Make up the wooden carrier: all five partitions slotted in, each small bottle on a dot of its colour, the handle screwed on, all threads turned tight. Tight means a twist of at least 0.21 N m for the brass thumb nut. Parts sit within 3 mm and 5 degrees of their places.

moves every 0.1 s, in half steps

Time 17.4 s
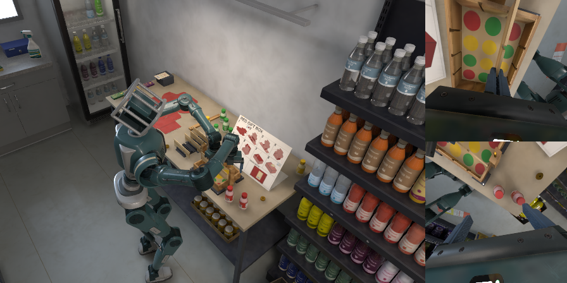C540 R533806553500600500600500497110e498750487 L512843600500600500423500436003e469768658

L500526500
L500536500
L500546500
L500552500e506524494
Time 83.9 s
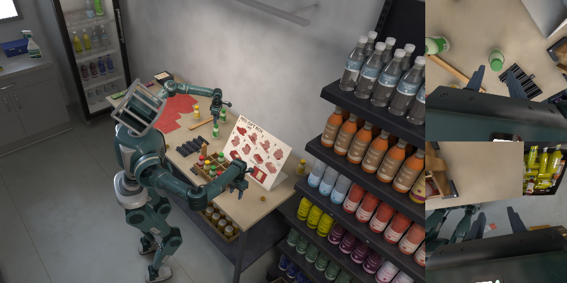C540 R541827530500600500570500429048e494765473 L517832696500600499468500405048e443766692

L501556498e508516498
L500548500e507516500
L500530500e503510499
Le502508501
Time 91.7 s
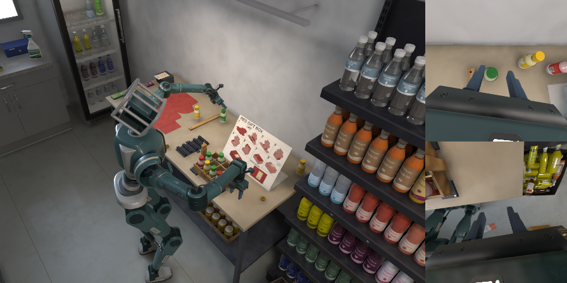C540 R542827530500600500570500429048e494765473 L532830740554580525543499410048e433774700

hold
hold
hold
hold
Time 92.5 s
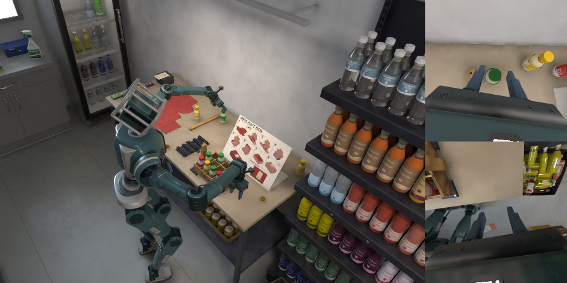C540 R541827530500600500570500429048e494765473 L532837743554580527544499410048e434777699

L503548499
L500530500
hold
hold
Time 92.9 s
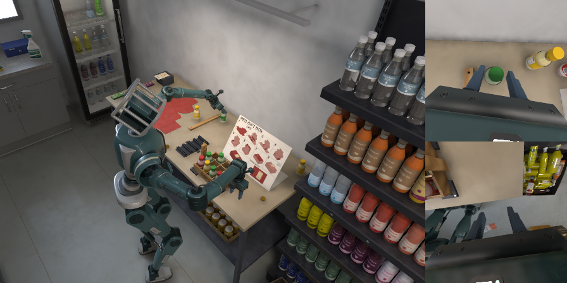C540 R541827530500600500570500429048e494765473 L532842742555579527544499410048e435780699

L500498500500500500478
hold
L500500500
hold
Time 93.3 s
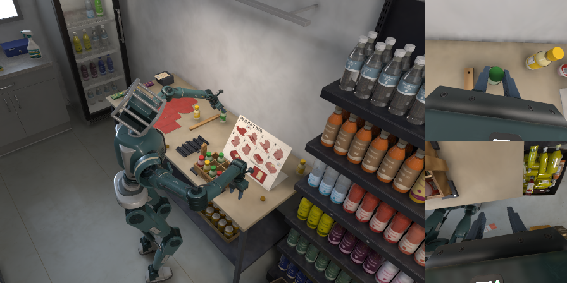C540 R541827530500600500570500429048e494765473 L532842742555579527544499410029e435780699

hold
hold
L500466496500504500500
L500432488500508500500
L501404470501514498500
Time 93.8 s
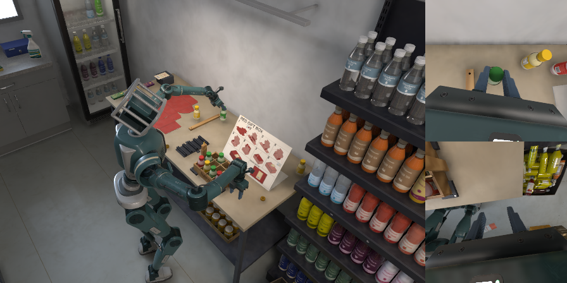C540 R542827530500600500570500429048e494765473 L532833741556579525541500409029e434777700

L502402448500518500500
L503410428500522500500
L503422411500524500500
L503438400498524499500
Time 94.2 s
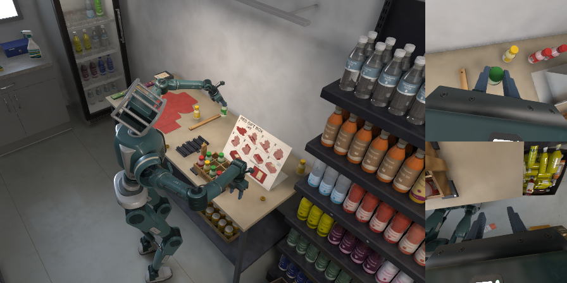C540 R541827530500600500570500429048e494765473 L533815725559579516526500403029e427768702

L504446394498526499500e482466499
L503458388500526500500
L503464384500528500500
L504472382500530500500
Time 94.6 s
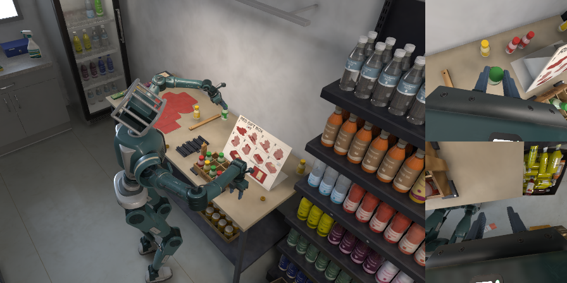C540 R541827530500600500570500429048e494765473 L533806701561579504506500400029e424761701

L504476382498530499500
L502482381497530501500
L501484380500530500500e516482488
L501490380500532500500e520482486
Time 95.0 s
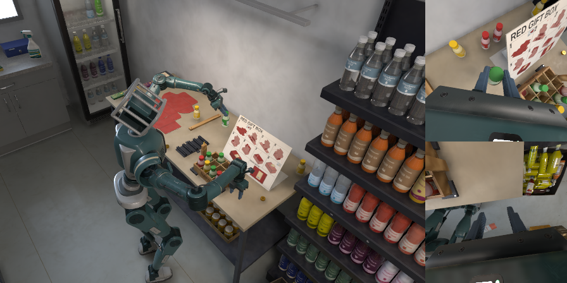C540 R542827530500600500570500429048e494765473 L533803676560579490485500401029e426759699

L502492378500532500500
L502498378500532500500
L501500380500530500500
L501504380498530499500
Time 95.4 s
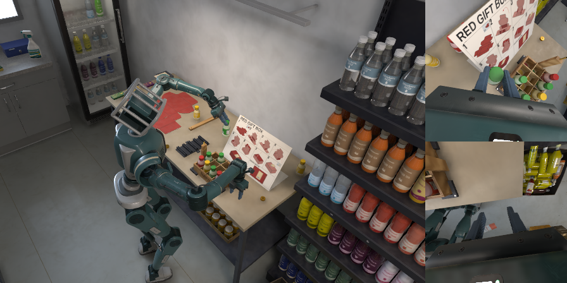C540 R541827530500600500570500429048e494765473 L533802650557579477463500407029e433757696

L501504380498530499500e542494471
L501510380500530500500e547496467
L500512382500528500500e550496462
L500518382500528500500e551500460
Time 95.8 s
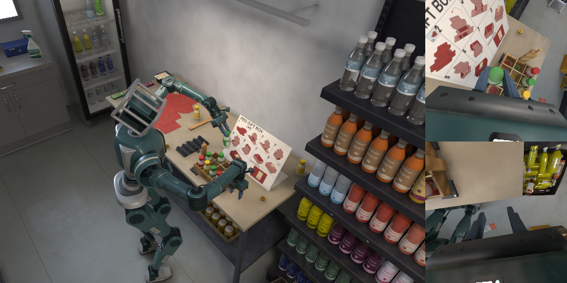C540 R541827530500600500570500429048e494765473 L533804628551579467446500416029e442756689

L501520383498526499500e553506457
L500526384500526500500e553510452
L500532389500524500500e554512448
L498544392500522500500
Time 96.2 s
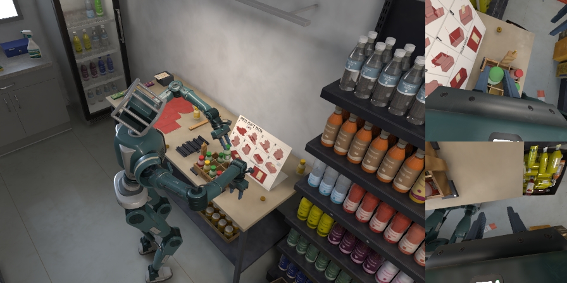C540 R542827530500600500570500429048e494765473 L533811601543579457430499429029e454757678

L499552402498518499500
L498556432498514499500
L499550462500510500500
L499530486500506500500
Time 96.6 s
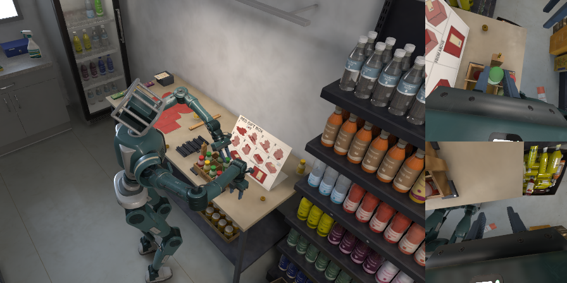C540 R542827530500600500570500429048e494765473 L532822588539579452423499436029e462763670

L500510496
hold
hold
L501510503
L501520503
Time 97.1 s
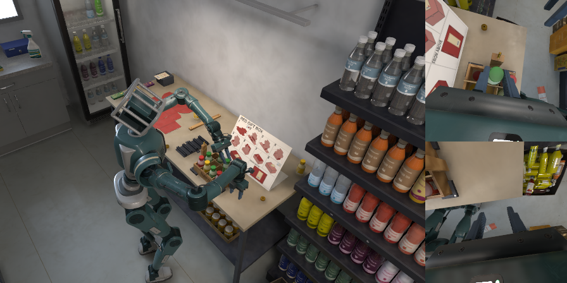C540 R541827530500600500570500429048e494765473 L532823588539579452423499436029e462764670

L499526502
L500526500
L500538500
L500554500
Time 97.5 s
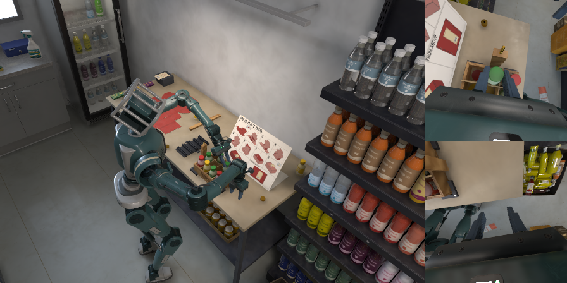C540 R541827530500600500570500429048e494765473 L532831588539579452423499436029e463768670

L500560500
L500552500
L500532500
hold
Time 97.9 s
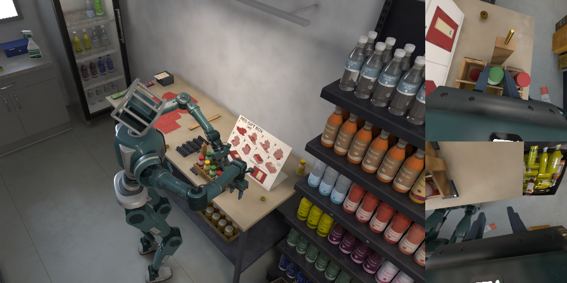C540 R541827530500600500570500429048e494765473 L532839588539578452423499436029e465773669

hold
hold
L499506502502500501513
hold
hold
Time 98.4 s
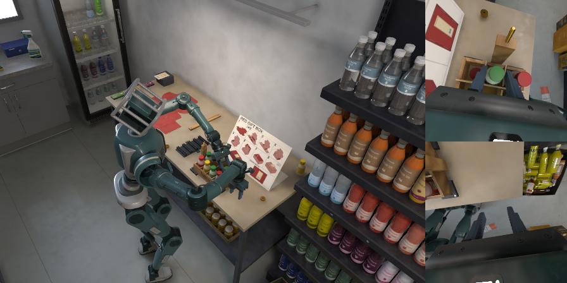C540 R541827530500600500570500429048e494765473 L532840588539579452423499436039e465773669

hold
L500482500e499484497
L499456502
L491442523502498501506
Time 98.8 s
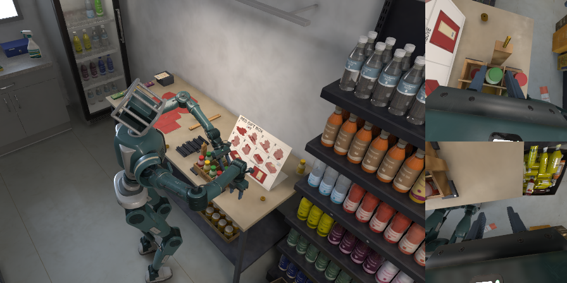C540 R542827530500600500570500429048e494765473 L532835588539579452423499436042e464770669

L481446561503494502500
L473458591502490504500
L468472602504488505500
L467484604506486506500
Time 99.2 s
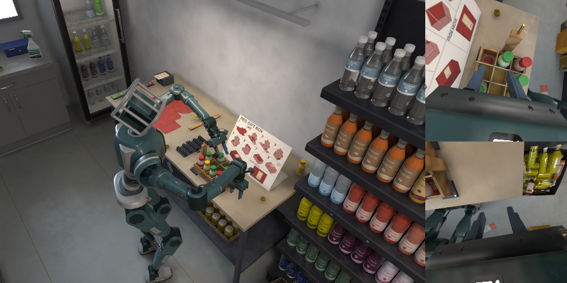C540 R541827530500600500570500429048e494765473 L527827604540581457427499431048e455764680

L466488605505486507500
L465492607505486507500e434486554
L467492608505484507500
L468494606507484508500
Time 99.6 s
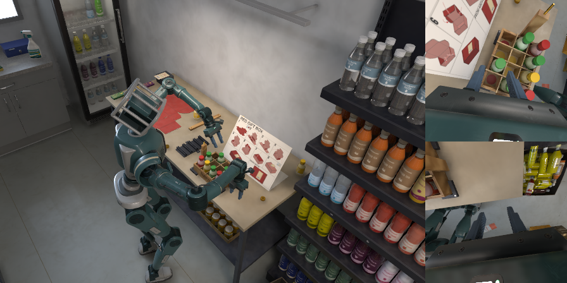C540 R541827530500600500570500429048e494765473 L521825627541584464435499424048e441761692

L465496607507484508500
L465498607507484508500
L465498607507482508500
L465500607507482508500e441504526
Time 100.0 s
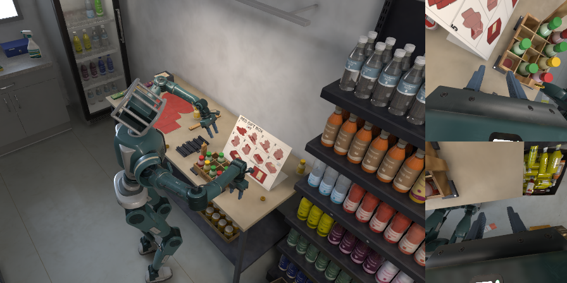C540 R541827530500600500570500429048e494765473 L513824653539588474446499416048e427762700

L465500607506482510500e440504523
L465500607506482510500e448506518
L467500608504482509500e450504515
L465502607504482509500e452510514
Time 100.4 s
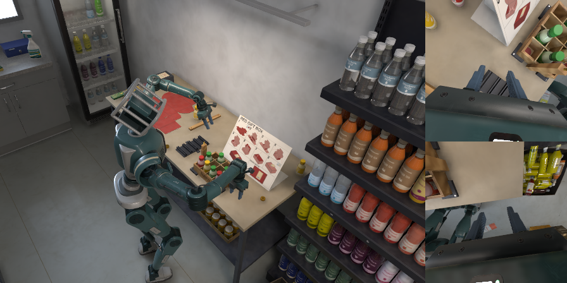C540 R541827530500600501570500429048e494765473 L506824675536591482458499409048e415764705

L465502607506482510500e459510511
L465502607506482510500e463508508
L465502607504482509500
L464504606504482509500
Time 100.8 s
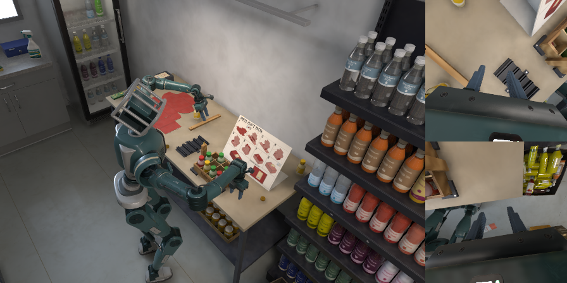C540 R541827530500600501570500429048e494765473 L499825698532594489470499405048e407766707

L464506606503482511500
L466506605503484511500
L466506605502484508500
L465508604502486508500e497502501
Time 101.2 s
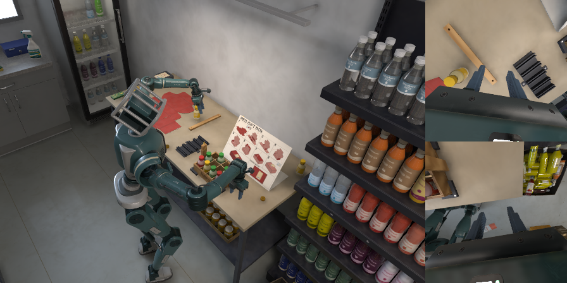C540 R542827530500600500570500429048e494765473 L492826718527596494480499402048e404768708

L465508604502486508500
L466508605503486506500
L466512603503488506500
L468516590501490505500
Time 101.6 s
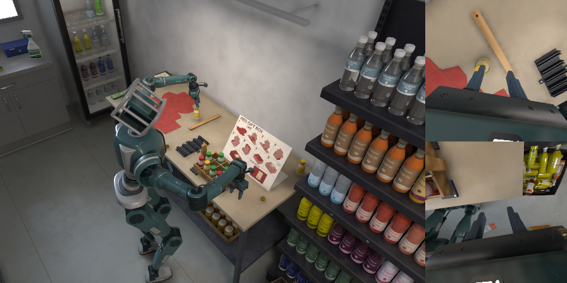C540 R541827530500600500570500429048e494765473 L484828742521598497491499400048e406770708

L479518569500492504500
L487516541501496503500
L494508518
hold
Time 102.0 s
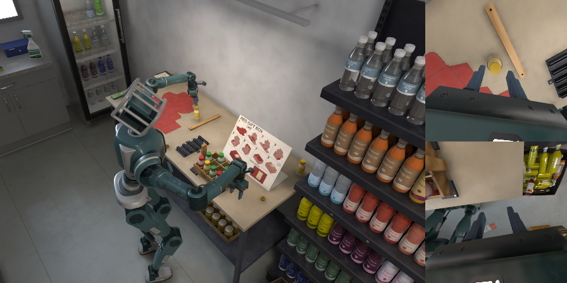C540 R541827530500600500570500429048e494765473 L482831750520598497493499400048e410771707

hold
hold
L502524501
L502546501
L502556501
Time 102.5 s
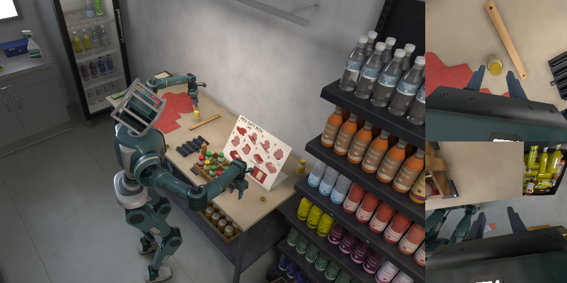C540 R541827530500600500570500429048e494765473 L482836750520598498494499400048e410773708

L502548501
L501530498
L501510498
hold
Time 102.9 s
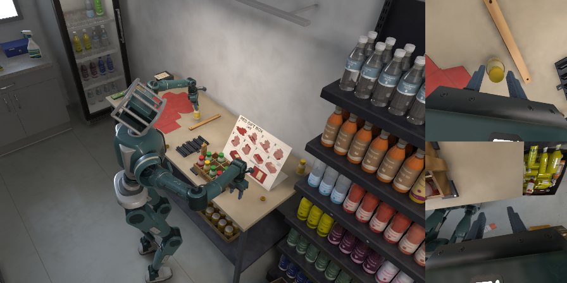C540 R541827530500600500570500429048e494765473 L482842750520598498494499400048e411776708

L500500500500500500478
L500500500
hold
hold
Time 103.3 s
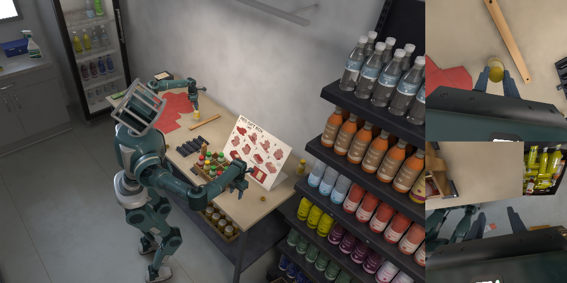C540 R541827530500600500570500429048e494765473 L482842750520598498493499400029e411776708

hold
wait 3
L502470492
L505438480e487470499
L512420456e476462498
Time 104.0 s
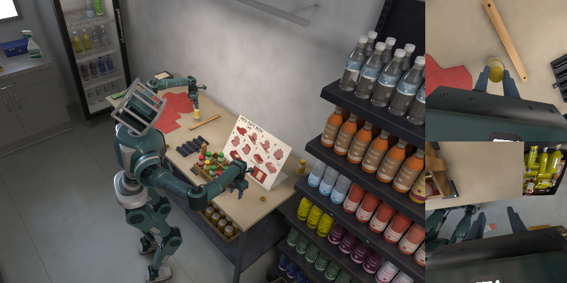C540 R542827530500600500570500429048e494765473 L483837748520598498493499400029e410773708

L515422435e473466498
L519428421e474468497
L520434414
L521442408
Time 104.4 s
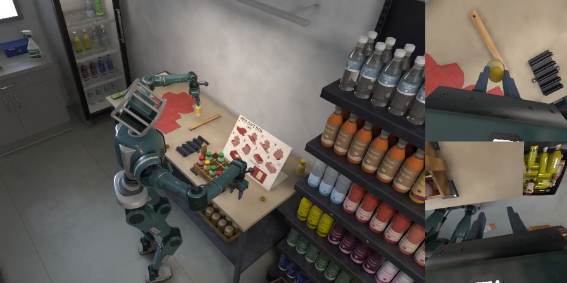C540 R541827530500600500570500429048e494765473 L486821733520598498493500400029e405766707

L523446405
L523450405
L524452403
L523454400500502500500e516468488
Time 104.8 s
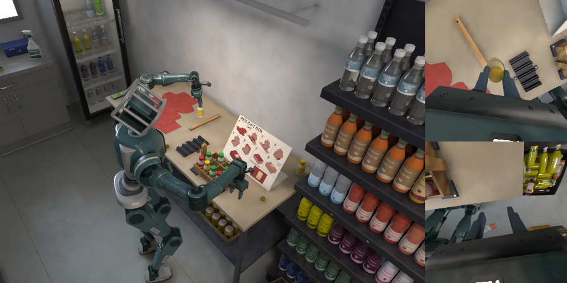C540 R541827530500600500570500429048e494765473 L490812715520598498494500400029e405762706

L523456400e521466487
L523460400e527466486
L524464399e533466482
L525466397e537466480
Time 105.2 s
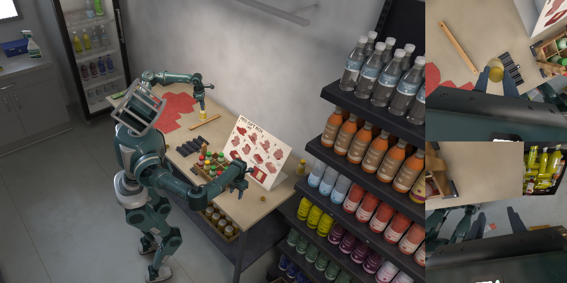C540 R541827530500600500570500429048e494765473 L495802691520598498493500400029e410754703

L525466397e539466477
L525470397e544464472
L525474397e547464467
L526476395500502500500e549466464
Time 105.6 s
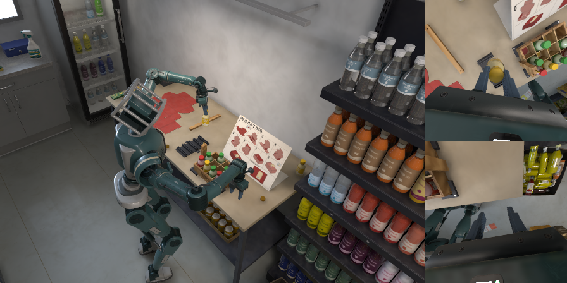C540 R541827530500600500570500429048e494765473 L500796669520598498493500400029e419747697

L525480394e551468460
L525484394e553470457
L526490392e554470451
L527496393e555474446
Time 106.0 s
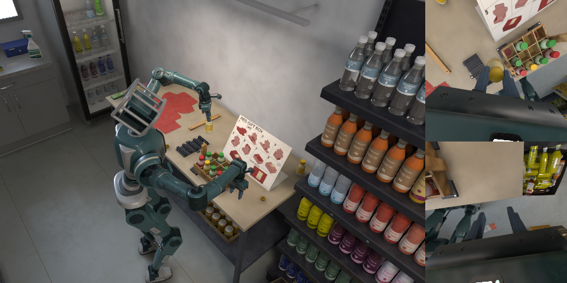C540 R541827530500600500570500429048e494765473 L505793647519598498492500400029e431740687

L526502392e557478443
L525514397498502499500e557486443
L524526399
L522544406
